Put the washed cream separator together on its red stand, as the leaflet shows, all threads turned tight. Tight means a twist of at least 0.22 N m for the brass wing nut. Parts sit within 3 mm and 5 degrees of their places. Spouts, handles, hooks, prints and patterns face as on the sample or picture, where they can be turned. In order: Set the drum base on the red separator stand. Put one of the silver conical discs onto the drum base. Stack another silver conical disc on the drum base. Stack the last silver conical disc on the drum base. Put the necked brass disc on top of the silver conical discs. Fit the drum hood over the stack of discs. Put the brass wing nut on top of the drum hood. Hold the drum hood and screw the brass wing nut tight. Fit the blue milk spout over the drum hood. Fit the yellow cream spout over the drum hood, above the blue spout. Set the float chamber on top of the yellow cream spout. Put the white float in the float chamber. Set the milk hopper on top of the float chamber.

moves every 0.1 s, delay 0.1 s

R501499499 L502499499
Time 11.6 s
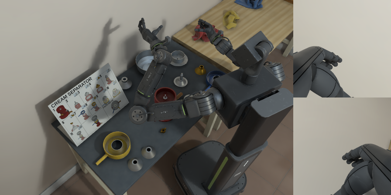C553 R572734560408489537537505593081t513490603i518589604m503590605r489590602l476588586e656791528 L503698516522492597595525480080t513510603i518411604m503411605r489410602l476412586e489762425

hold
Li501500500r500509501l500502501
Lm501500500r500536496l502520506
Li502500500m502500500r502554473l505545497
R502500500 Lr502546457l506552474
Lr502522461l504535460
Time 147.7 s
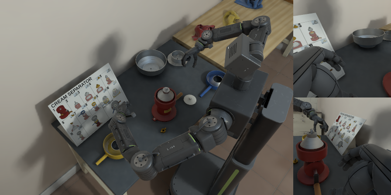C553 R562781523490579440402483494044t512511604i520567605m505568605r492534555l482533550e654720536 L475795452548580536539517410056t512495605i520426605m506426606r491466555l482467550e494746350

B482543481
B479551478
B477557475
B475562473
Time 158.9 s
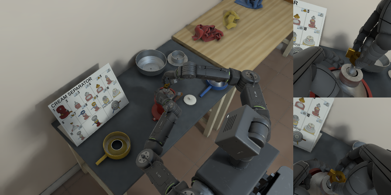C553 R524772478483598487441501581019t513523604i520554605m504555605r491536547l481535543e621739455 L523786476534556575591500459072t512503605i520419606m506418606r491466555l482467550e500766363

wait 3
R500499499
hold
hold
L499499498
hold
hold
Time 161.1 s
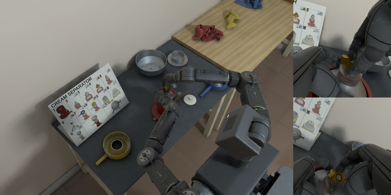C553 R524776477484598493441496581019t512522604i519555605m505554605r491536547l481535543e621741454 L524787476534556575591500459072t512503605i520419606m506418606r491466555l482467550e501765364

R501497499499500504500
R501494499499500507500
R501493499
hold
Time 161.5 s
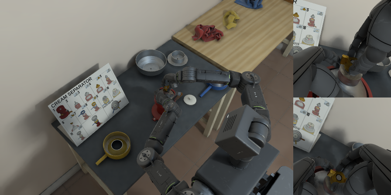C553 R524775478479597492442494581019t512523604i519554605m505555606r491536547l481535543e623741454 L524787477534556575591500459072t512503605i520419606m506418606r491466555l482467550e501765364

hold
Rt501518494i499493498m500489495
Rt502512497i500495499m500492497
Rt502513496m500490496
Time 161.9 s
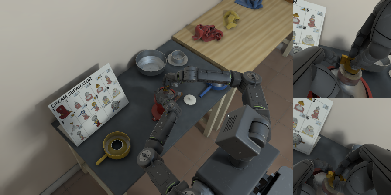C553 R524774477478597492442493581010t512528603i518546603m505554605r491536547l481535543e623741454 L524787476534556575591500459072t512503605i520419606m506418606r491466555l482467550e500765364

hold
R499500499
R499501500499500501500
R498502501499500502500
R498504501
R500499499500500500500
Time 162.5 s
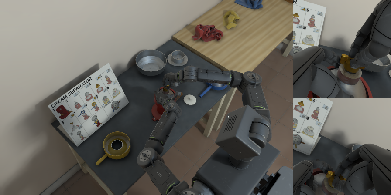C553 R524774478477597491442493581009t513528603i519545603m505554606r491536547l481535543e623741454 L524787476534556575591500459072t512503605i520419606m506418606r491466555l482467550e501765364

R499499499500500500500
hold
hold
hold
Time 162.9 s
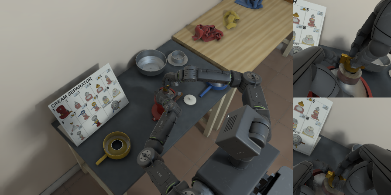C553 R524774478477597491442494581009t513528603i519545603m506554606r491536547l481535543e623741454 L524787476534556575591500459072t512503605i520419606m506418606r491466555l482467550e501765364

hold
R499496501499500501500
R498493501
hold
R499493500
R500496499500500500500
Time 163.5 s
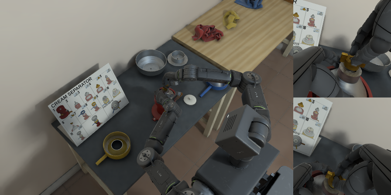C553 R524773478476597490442494581006t513529603i519545603m505550604r491536547l481535543e623741454 L523787477534556575591500459072t512503605i520419606m506418606r491466555l482467550e501765364

Rt500506498i500497499m500496500r500501500
Rt499491504i501503502m500504503r501498508l501497507
Rt499494504i501500502m500501503
Rt499496504m500499503
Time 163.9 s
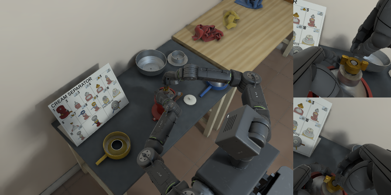C553 R524773479476597490442495581000t514537601i519546604m505544603r491535548l482535544e623741454 L523787476534556575591500459072t512503605i520419606m506418606r491466555l482467550e501765364

Rt500501501i500496500m500497501
Rt500501500i500497500m500500501 Lt500501500
Rt500492500i500508500m500510500 Lt500495500i500506500m500506500
R500499498499500500500t500486500i500515500m500516500 L500499498t500490500i500511500m500511500e498496502
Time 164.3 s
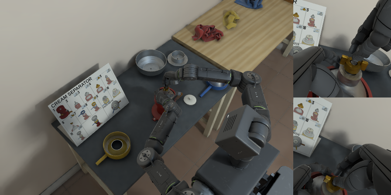C553 R524773479476597490442495581000t513533604i520545605m505544605r492534555l482532550e623741454 L524787476534556575591500459072t512503605i520419606m506418606r491466555l482467550e501765364

R500499497498500499500t500483500i500518500m500518499 L500498498i500511500m500511500e497494502
R499499497497500499500m500512500 Lt500496500i499500500m499502499e496492503
R499499497m500506500 L501499498t500487501i499501500m499506499r500500498l500500498
R499500497497500499500 Lt500494501i500497500m499503499
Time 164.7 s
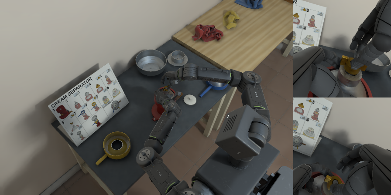C553 R524773478477597488442496581032t513517604i520562605m505562605r492534555l482532550e622741454 L523786476534556575591500459060t513499605i520429606m506423606r491466555l482467550e500763364

Ri500501500 Lt499494500i500502500m500506500r500500497
R500500497498500499500 Lm500507500
R500502497498499500500
R500506497 Lm499507500
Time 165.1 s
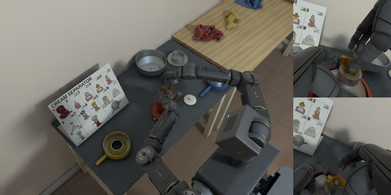C553 R523773478478596485442499581037t513515604i520564605m505564605r492534555l482532550e622741454 L524786476534556575591500459059t513497605i520428606m506422605r491466553l482467548e499763364

R500510498
R500511499500500500500
R495509499
R488505500
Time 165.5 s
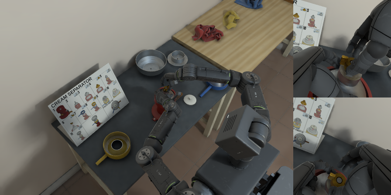C553 R523775477478596484441500581037t513515604i520564605m505564605r492534555l482532550e622742454 L524786476534556575591500459059t513497605i519428606m506422605r491466552l482467548e499763364

R483502502
R481500506
R485500511
R490499516 Lt498494500i500501500m500508500
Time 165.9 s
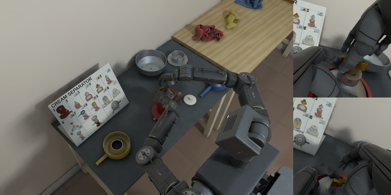C553 R519777478478596483441500581038t513514604i520564605m505564605r492534555l482532550e617743454 L524786476534556575591500459059t513497605i519428606m506422605r491466552l482467548e499763364

R497499518
R504499518t499505500
R511499515
R516500511t494507500
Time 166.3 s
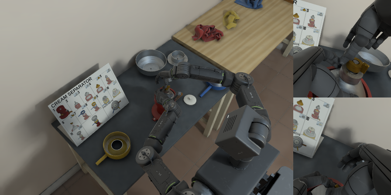C553 R517777483478596483441500581041t517511605i520564605m505564605r492534555l482532550e614743455 L524786476534556576591500459057t514496605i520429606m507423605r491466552l482467548e499762365

R520500506t491505500 L500500499500499500500
R522501499t489502500
R520501491t487496500 L500501499
R516502485t488492500
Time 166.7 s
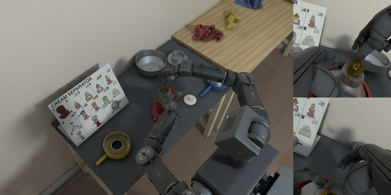C553 R521776486477596484442500581028t518524604i520564605m505564605r492534555l482532550e618742455 L524786476534556576591501459058t512497604i520429606m508424605r491466552l482467548e499762365

R509501480t491489500 Lt501493501m497505500
R501501478t495488500
R493500481t499490500
R487500484t502492501 Lt500495500m499508499
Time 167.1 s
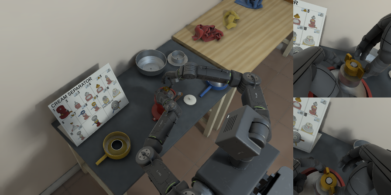C553 R525777481478596484441500581034t505517604i520564605m505564605r492534555l482532550e623742454 L524786476533556576591501459057t512496605i520429606m506423606r491466552l482467548e499763364

R483500490t505493501
R481499496t507495501
R482499504t508498501e480499503
R484499510t508501501
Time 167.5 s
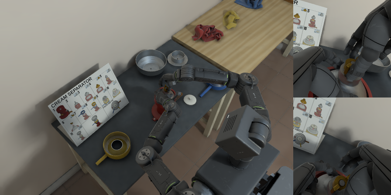C553 R521777478478596484441500581042t506510604i520564605m505564605r492534555l482532550e619743454 L523786476533556576591501459057t513496605i520429606m506423605r491466552l482467548e499763364

R490499515t508503500
R496499518t506506500 Lt497495500i500501500
R504499518t504508500
R511499516t500510500
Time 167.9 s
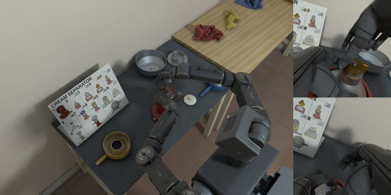C553 R516777483478596483441500581045t517506605i520564605m505564605r492534555l482532550e614743455 L524786476534556576591500459056t514495605i520429606m506423605r491466552l482467548e499763365

R516499511t497511500
R520500506t494509499
R521501498t492505499
R520501491t490500500
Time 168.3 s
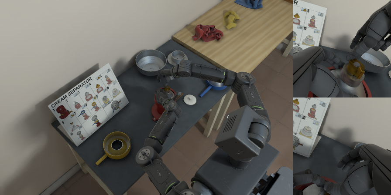C553 R520777486477596484441500581032t523519604i520564605m505564605r492534555l482532550e617742455 L524786476534556576591501459057t513496605i520430606m507424605r491466552l482467548e499763365

R516501485t488494501 Lm498505500
R510501481t487489502
R502502479t488484502
R494501479t492481502
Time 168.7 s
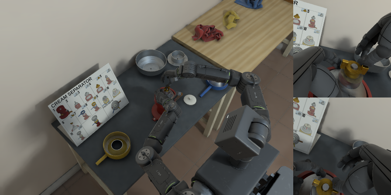C553 R525777483477596484442500581023t513529602i520564605m505564605r492534555l482532550e622742454 L524786476533556576591501459058t511497605i520430606m507423605r491466552l482467548e499763364

R487500483t498485501
R482500489t502489501 Lt500494500m499508500
R481499496t505492501
R482500503t507496501 Lt500492500i500502500m499509500l500499499
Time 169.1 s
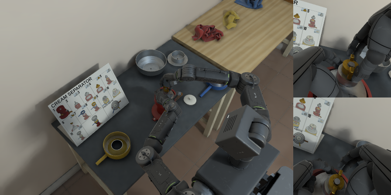C553 R522777478478596484441500581040t503511604i520564605m505564605r492534555l482532550e620743454 L524786476533556576591501459057t512496605i520429606m506423605r491466552l482467548e499763364

R485499510t509500501 Lt499490500i500504500m499511500
R490499515t509503501 Lt498489500i500505500m499512499r500499499
R497499517t508507500 Lt497488500i499506500m499513499
R504499518t506510500 Lt497487499i499506499r500499499l501500499
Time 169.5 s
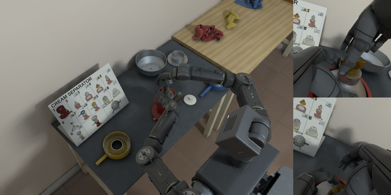C553 R517777481478596483441500581049t512503605i520564605m505564605r492534555l482532550e614744455 L524786476534556576591500459055t514494605i520430606m506423606r491465552l482466547e499763365

R510499516t502513500 Lt497485499m499514498r500500499
R516499512t498514499 Lt497484498i499506499m499514498
R520499506t495514499 Lt497482498m499515498r500500499l500500499
R522500500t490510499
